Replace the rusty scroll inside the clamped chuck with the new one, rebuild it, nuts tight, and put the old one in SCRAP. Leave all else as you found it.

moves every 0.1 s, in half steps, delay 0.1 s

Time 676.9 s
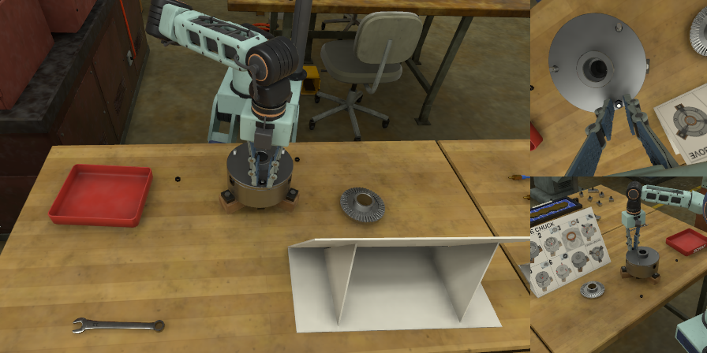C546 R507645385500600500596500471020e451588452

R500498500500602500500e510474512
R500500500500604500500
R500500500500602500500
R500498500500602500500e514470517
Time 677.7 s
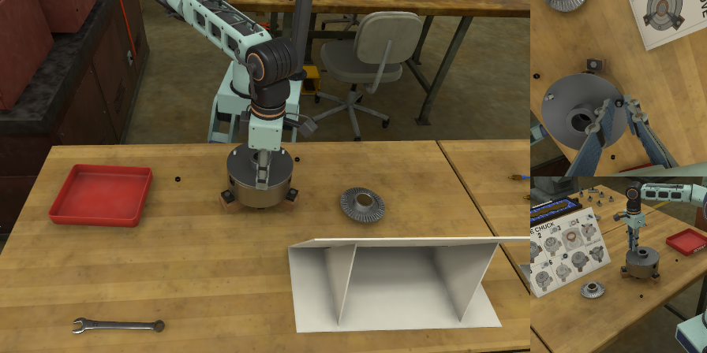C546 R507645385500600500482500402020e457576457

R500500500500602500500e521474516
R500500500500604500500
R500500500500604500500e524476513
R500498500498602501500
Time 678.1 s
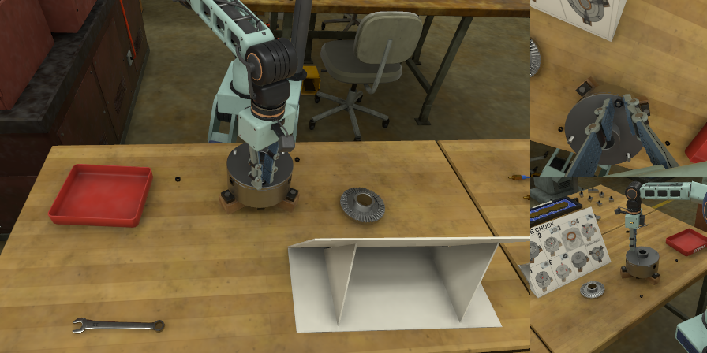C546 R507645385500600500418500443020e462570461

R500498500500602500500
R502498499500604500500e526478512
R499500498500604500500
R500500500500604500500
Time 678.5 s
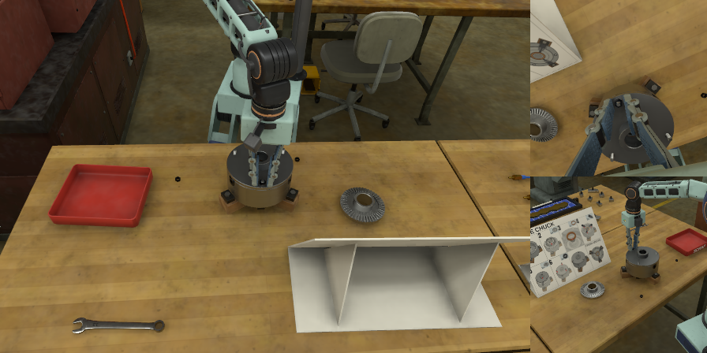C546 R507645385500600500401500516020e468565463

R501500502497604500500e524482513
R500500500497602500500
R498500501500602500500
R502498499500604500500
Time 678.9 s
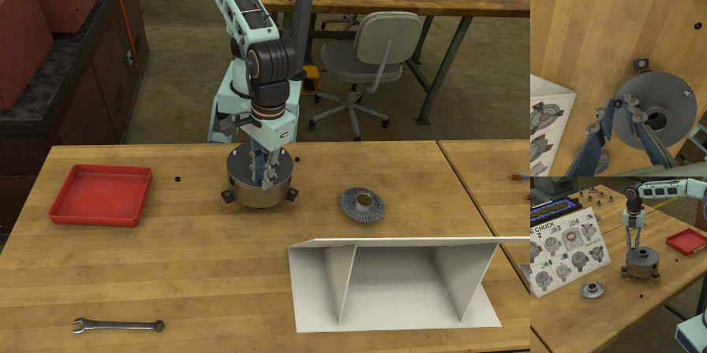C546 R507645385500600500441500581020e474561466

R502498499500604500500e524490506
R500500500499604498500
R498500501499604498500
R500498500500602500500
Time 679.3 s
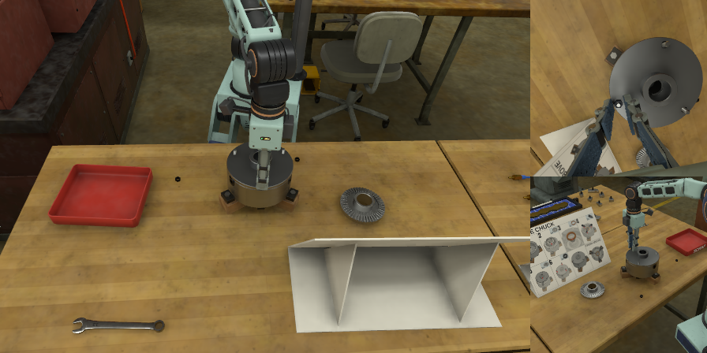C546 R507645385500600500515500599020e480558467

R500500500500602500500e520494502
R500500500500596500488
R500500500500558500500
R502500499500510500500
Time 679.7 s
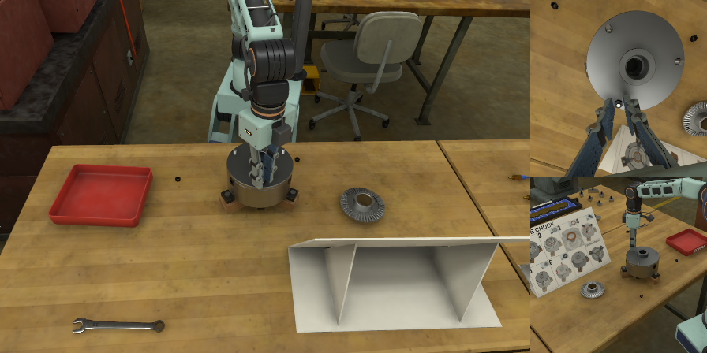C546 R507645385500600500578500563013e485556469

R500500500500454500500
R500500500500410500500
R500500500500390500495e474510493
R500500500500390500500
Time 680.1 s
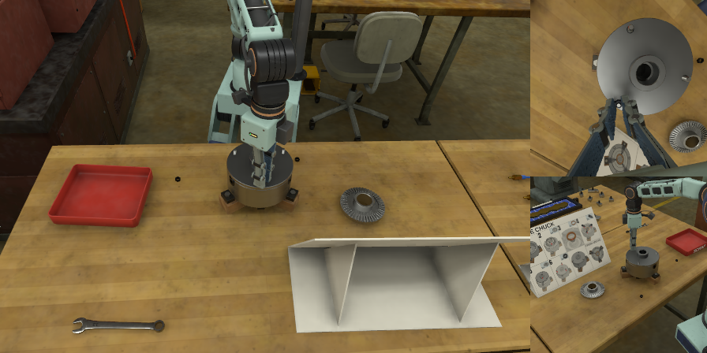C546 R507645385500600500534500594012e482557468

R500500500500388500500
R501500502500390500500e469512492
R501500502500390500500
R501502502502390499500
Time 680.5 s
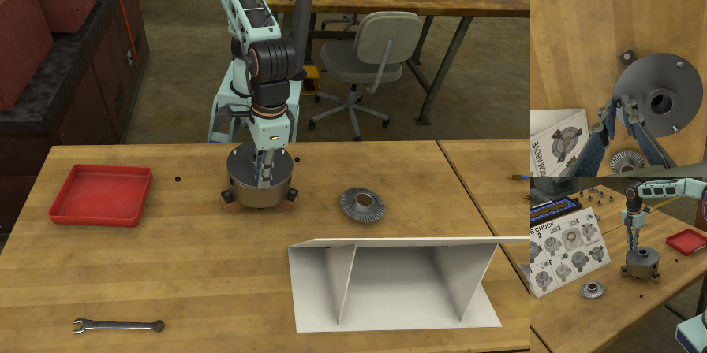C546 R507644385500600499453501588012e476560467

R501502502503388500500e468518487
R501502502501390502500
R500502503500390500500
R500502503502390499500e466524487
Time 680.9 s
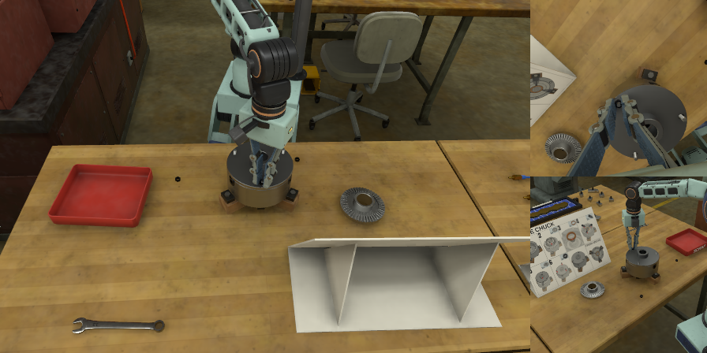C546 R507644385500600499403500525012e470563465

R500502503503390500500
R500502503503388500500e467530483
R500502503501388502500
R500502503503388500500e469532482
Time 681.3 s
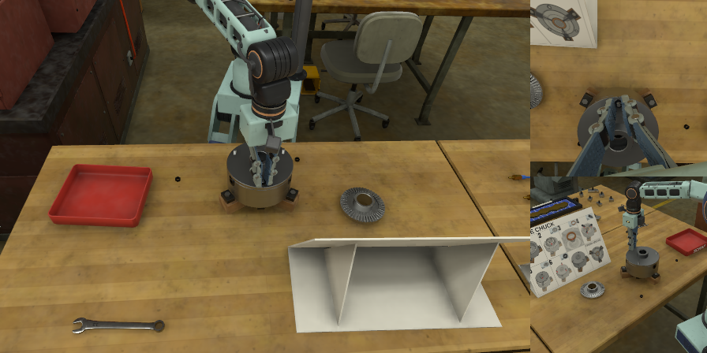C546 R508644385500600499411500454012e465567462

R500502503503390500500
R498502501502390499500
R498502501500388500500e473536483
R498502501500388500500
